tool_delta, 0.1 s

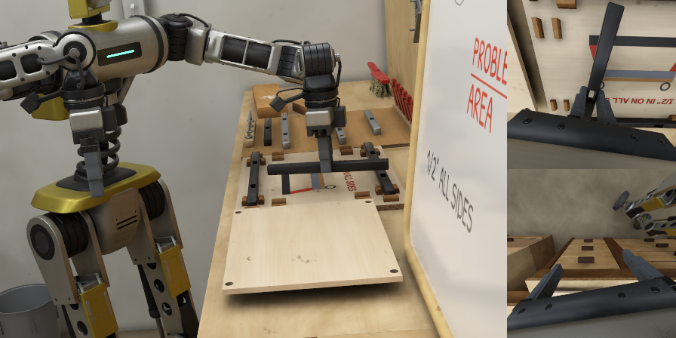R -287 334 1161, 0 100 0, -20 0 98, 110. L 105 426 1429, 2 100 0, 23 -1 97, 19. Base. Camera 492, -3 28 96, 100 10 0

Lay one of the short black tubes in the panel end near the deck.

R500500500500500500500 L501449501500499485481 B500500500
